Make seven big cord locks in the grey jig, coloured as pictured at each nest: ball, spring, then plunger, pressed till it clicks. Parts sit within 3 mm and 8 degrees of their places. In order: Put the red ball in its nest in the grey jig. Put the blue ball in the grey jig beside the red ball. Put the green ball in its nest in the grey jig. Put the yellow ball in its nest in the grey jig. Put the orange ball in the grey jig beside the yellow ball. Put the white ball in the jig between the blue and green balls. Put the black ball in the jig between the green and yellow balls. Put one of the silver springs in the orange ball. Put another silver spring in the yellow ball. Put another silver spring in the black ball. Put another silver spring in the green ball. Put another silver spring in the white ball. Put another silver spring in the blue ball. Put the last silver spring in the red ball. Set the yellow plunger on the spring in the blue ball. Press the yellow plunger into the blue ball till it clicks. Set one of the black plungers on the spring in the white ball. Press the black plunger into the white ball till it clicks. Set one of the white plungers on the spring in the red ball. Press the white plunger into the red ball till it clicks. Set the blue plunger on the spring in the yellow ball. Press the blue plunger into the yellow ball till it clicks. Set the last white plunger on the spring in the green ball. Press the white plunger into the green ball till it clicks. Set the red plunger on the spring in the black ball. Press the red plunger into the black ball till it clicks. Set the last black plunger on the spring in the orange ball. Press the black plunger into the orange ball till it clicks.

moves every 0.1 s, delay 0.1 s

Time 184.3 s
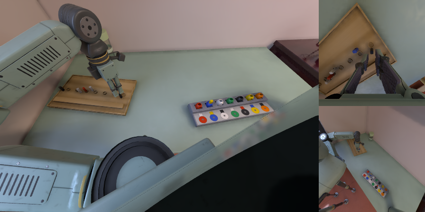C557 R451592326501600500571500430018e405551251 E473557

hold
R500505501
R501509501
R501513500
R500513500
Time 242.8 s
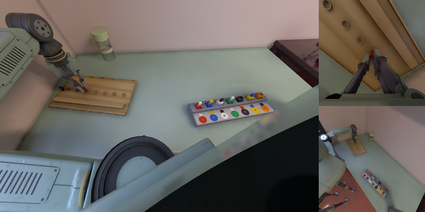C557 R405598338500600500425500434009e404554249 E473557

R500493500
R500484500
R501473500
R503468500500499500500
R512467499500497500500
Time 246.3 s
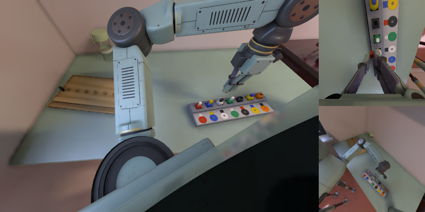C557 R571581321499600500507500400009e480538326 E473557

R544507497500491499500
R531506498500493499500e529504500
R519505499500495499500e518508502
R508503501e508506502
Re502502501
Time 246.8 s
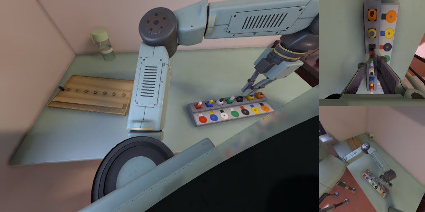C557 R589583319500600500519500402009e500538327 E473557

hold
hold
hold
R500507500
R499512499
R499513500
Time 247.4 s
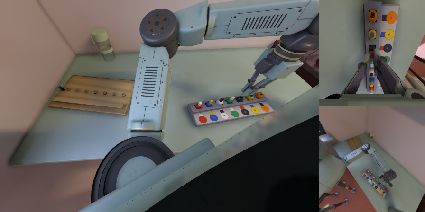C557 R589585319500600500519500402009e500540328 E473557

R500510500
R500508500
R500507500
R500507500
R500506500
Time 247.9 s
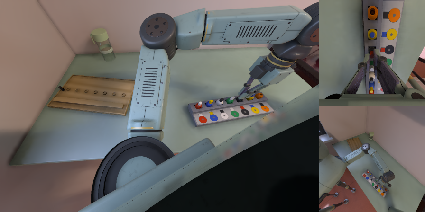C557 R589590319500600500519500402009e499541328 E473557

R500504500
hold
hold
R500501500500500500510
R500501500500500500507
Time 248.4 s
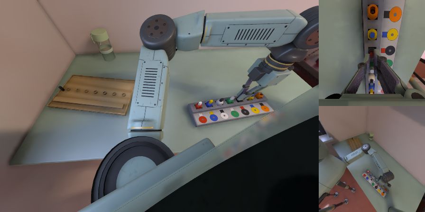C557 R589591319500600500520500402009e499542329 E473557

hold
hold
R500499500
R500495500
R500492500
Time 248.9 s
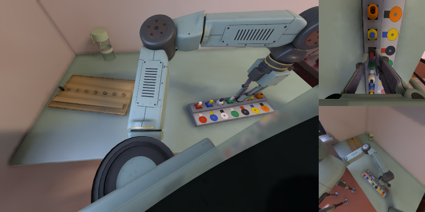C557 R589591319500600500520500402016e499542329 E473557

R502491500
R503493500
hold
hold
R500500500
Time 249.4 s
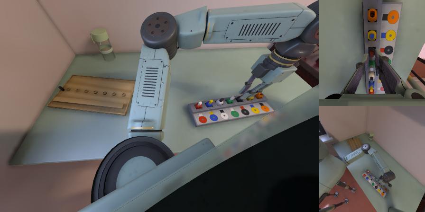C557 R589588319500600500520500402016e500541328 E473557

hold
R500500500500500500484
hold
hold
hold
hold
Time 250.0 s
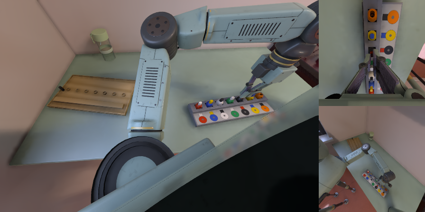C557 R589588319500600500520500402001e500540328 E473557

hold
hold
R500504500
R500508500
R500511500
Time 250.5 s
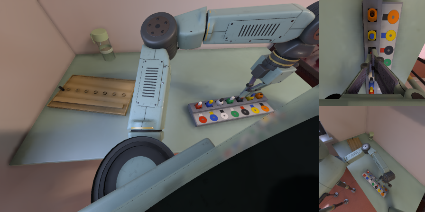C557 R589589319500600500520500402000e500541328 E473557

R500513500
R500517501500500501500
R500519501
R500520501
hold
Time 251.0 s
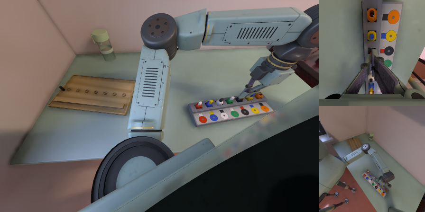C557 R590590320501600501520501402000e501541329 E473557

R499513502
R499506502
R500498501
R500492500
R500492500
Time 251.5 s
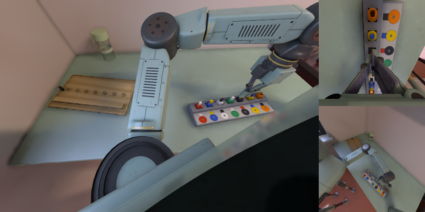C557 R589589319500600500520500402000e500541328 E473557

hold
hold
R500500500
R499499500500500500518
R494496500500498500500
R487493501500496500500
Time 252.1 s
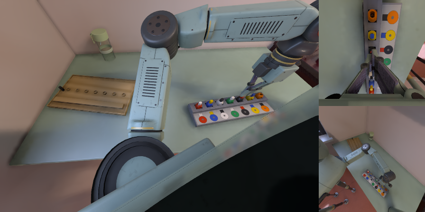C557 R589587319500600500519500402000e500540328 E473557

R475491502500493500500
R463491504500491500500
R452494505500490500500
R446498504500491500500
R444500504500491501500e445504493
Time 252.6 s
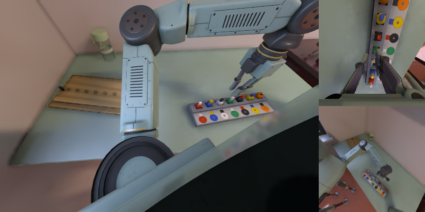C557 R574583321500600501532500405018e485537327 E473557

R443500505499490501500
R442500506499490501500
R442500505499490500500
R442500504500490501500
R443500505500490501500
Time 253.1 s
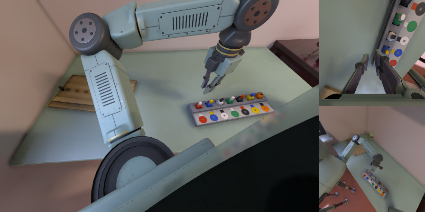C557 R545583323501600500548500412018e456540320 E473557

R443500505499491501500
R442500505499491500500e452516470
R442500505500490501500e456517469
R444501505500490501500e460506460
R444501505500490501500e462498452
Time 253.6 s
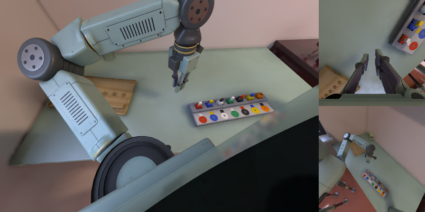C557 R515583325501600500562500422018e430547305 E473557

R443500505500491501500e466500452
R443499505500491501500e472496450
R444500505499490500500e476499451
R444500505499490500500e482496452
R443500505500490501500e486495453
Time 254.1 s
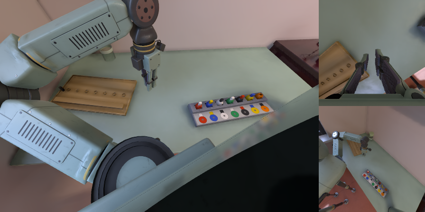C557 R485583328501600500575500434018e413547279 E473557

R444499505501491501500e489500460
R444500505500491501500e490505466
R444501505500490501500e495496466
R443500505500490501500e498493468
R444499505500491501500e498498476
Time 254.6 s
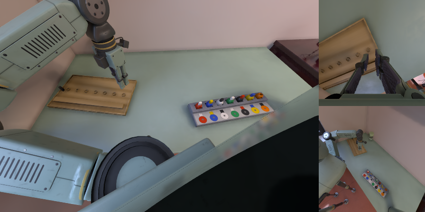C557 R456583330501600500585499448018e407546258 E473557

R444500505500491501500
R444500505500490501500
R444500505500490501500
R444500505501490501500
R444500506501490502500
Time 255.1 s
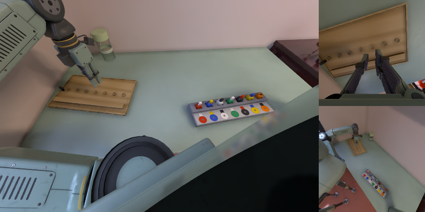C557 R426583333500600499593499464018e406547249 E473557

R444500506500491503500
R443501506500491505500
R443504506500490505500
R444508506501490505500
R450514506501491503500
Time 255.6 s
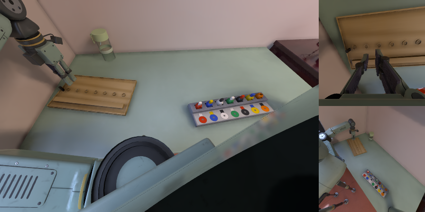C557 R396584335496600499598504480018e406548249 E473557

R456519505501491502500
R469518504501492502500
R481513503501494502500
R492505503
hold
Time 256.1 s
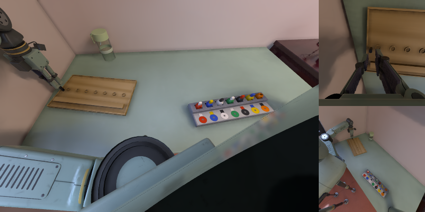C557 R377591336493600500600507495018e405552252 E473557

hold
R501500500500500500500
R500501500
R500505501
R500510501500499500500
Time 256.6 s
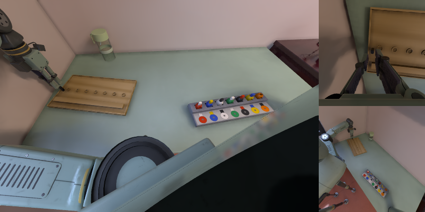C557 R376592337493600500600507496018e405552252 E473557

R501513501
R500513500
R500511500
R500508500
R500504500
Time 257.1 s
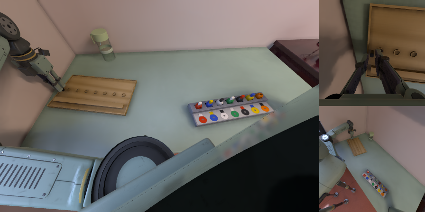C557 R376597337493600500600507497018e404555252 E473557

hold
hold
R500500500500500500482
hold
hold
hold
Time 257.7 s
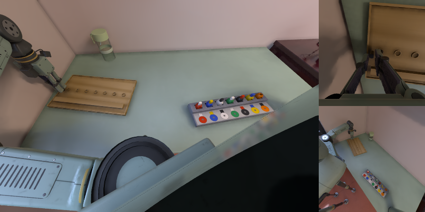C557 R376598337493600500600507497014e404555252 E473557

hold
hold
hold
hold
hold
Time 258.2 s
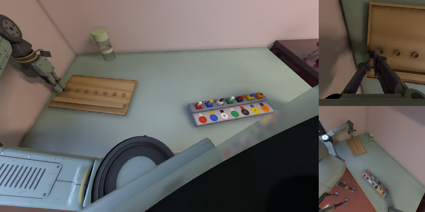C557 R376598337493600500600507497009e404555252 E473557

hold
R500493500
R500484500
R501474500
R504468500500501500500
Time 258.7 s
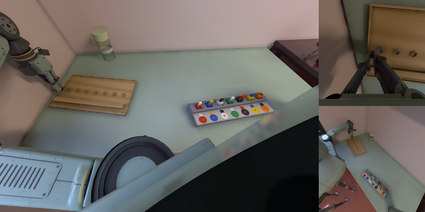C557 R376595337493600500600507497009e404554252 E473557

R512466499499503500500
R523470498499506500500
R537481498499508499500
R549491498499509498500
R554498497499509497500
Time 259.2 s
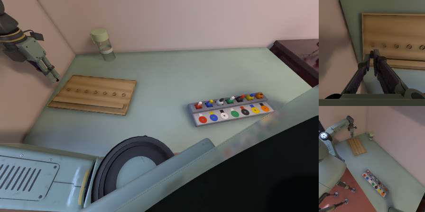C557 R385580336493600500599507489009e407546252 E473557

R557499497500509496500
R559500496500509495500
R560501496500509495500e498505501
R559501497500509496500
R560501497499509498500
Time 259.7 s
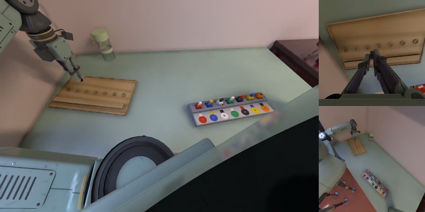C557 R414580335498600500596502473009e407546249 E473557

R560501497499509499500
R559500497500509499500
R560500497500510499500
R558500497500509499500
R559501497500509499500
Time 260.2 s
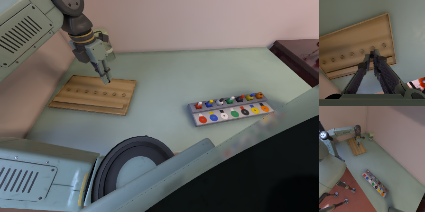C557 R445580333499600500590501457009e408543255 E473557

R559501497500509499500
R559500497500509499500
R560500498500509499500
R559500497499509499500
R560500497499509499500e517501546
